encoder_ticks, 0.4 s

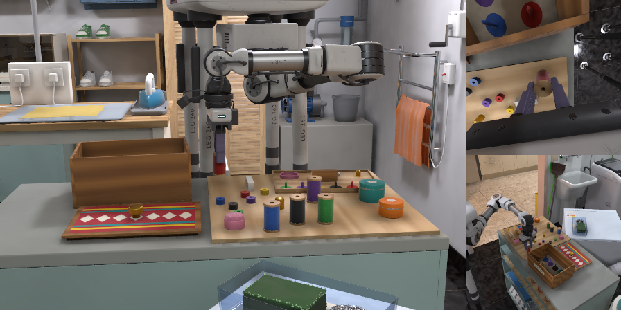R joints -30 102 80 128 74 90 -2, 534 -215 73, -1 0 -100, -99 12 1, 29. Torso joints 561. Base. Camera 1835 -526 390, -94 25 -23, 26 97 -2
1705,3209,2960,3509,2891,3071,2022,29,561,0,0,2048

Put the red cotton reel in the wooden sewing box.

1767,3291,2855,3409,2768,3141,2019,0,561,0,0,2048
